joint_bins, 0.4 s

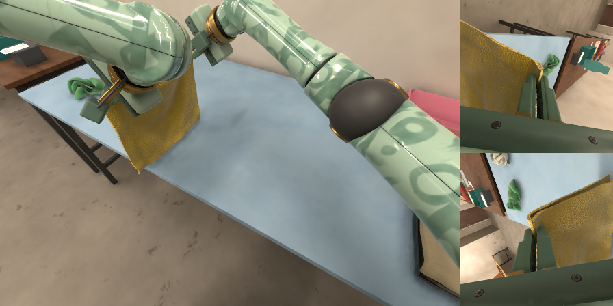R joints 94 -4 -55 44 94 -68 -92, 712 110 261, 41 68 -61, -30 -53 -79, 4. L joints 137 24 -119 115 132 -138 101, 511 236 267, 41 70 -59, 30 51 81, 4. Torso joints 256. Base. Head 0 50. Camera 179 0 486, 64 0 -77, 0 -100 0

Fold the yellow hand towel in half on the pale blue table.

114 146 126 160 124 128 139 0 126 114 123 132 130 135 141 0 128 128 128 128 128 128
